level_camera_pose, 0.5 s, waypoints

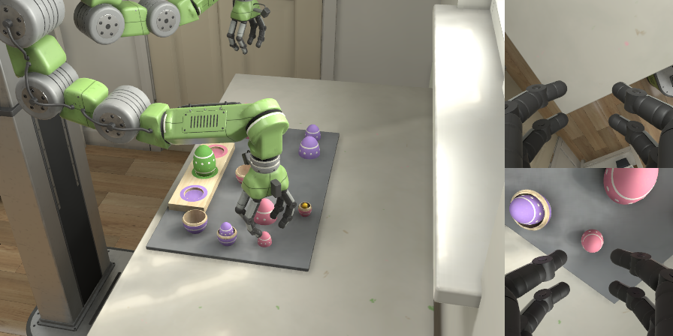R 0 863 1033, -1 100 0, 88 1 48, 41, tips 19 -28 146, 18 29 146, -18 29 146, -18 -29 146. L -43 791 1805, 0 100 0, -68 0 -74, 43, tips 18 30 147, 18 -29 146, -18 -29 146, -18 29 146. Base. Camera 946, -2 57 82, 100 3 0
R500716508499600500588501548041t500500500i500500500m500500500r500500500 L489698701500600500432500426043t500500500i500500500m500500500r500500500 B500500500

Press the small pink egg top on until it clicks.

R501716508500600500588500548042 L489697701500600500432500426044
